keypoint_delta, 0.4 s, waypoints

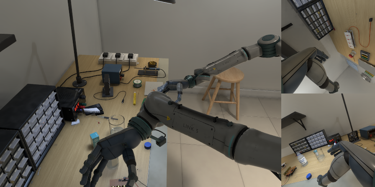R 121 622 866, -44 44 -78, -89 -14 43, 80, tips 15 0 122, 21 94 122, 4 95 123, -12 96 120, -28 95 102. L -72 454 302, -10 20 -97, 95 -28 -15, 81, tips 15 0 122, 21 -95 121, 4 -96 123, -12 -96 120, -28 -96 102. Camera 760, 0 57 82, 100 0 0

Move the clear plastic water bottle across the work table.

R473567511536457481518486467t500500500m500500500r500500500l500500500 L491539508483406503479427496t500500500i500500500m500500500l500500500
